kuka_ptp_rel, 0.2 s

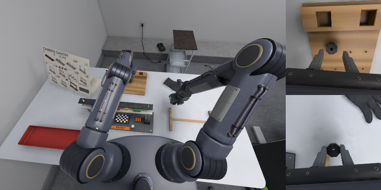R joints 4 39 -3 121 -65 16 45, 427 -221 83, 20 3 -98, 15 -99 0, 32. L joints -20 84 -45 40 27 66 -14, 663 107 66, 0 0 -100, -23 -97 0, 47. Torso joints 540. Base. Head 0 58. Camera 43 -1 789, 53 0 -85, 0 -100 0

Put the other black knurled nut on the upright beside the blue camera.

R: PTP_REL {A1 0.04, A2 0.01, A3 0.04, A4 -0.03, A5 0.04, A6 0.03, A7 -0.05}
R: GRIP(19.2)
L: PTP_REL {A1 -0.04, A2 0.00, A3 0.03, A4 0.17, A5 0.01, A6 -0.14, A7 -0.03}
